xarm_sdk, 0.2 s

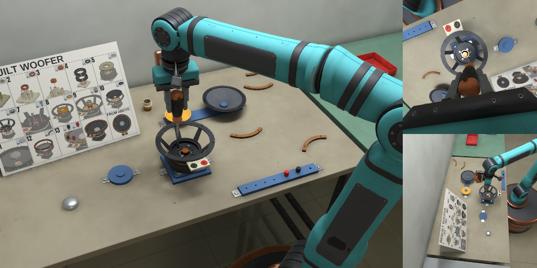R 419 287 219, 0 -2 -100, -5 100 -2, 33. Camera -450 467 901, 72 -21 -66, -25 -97 3
arm.set_servo_cartesian([418.9, 287.4, 219.5, -179.1, -0.1, -177.1])
arm.set_gripper_position(254)

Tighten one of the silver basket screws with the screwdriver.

arm.set_servo_cartesian([417.6, 287.2, 220.4, -179.4, -0.1, -145.1])
arm.set_gripper_position(179)
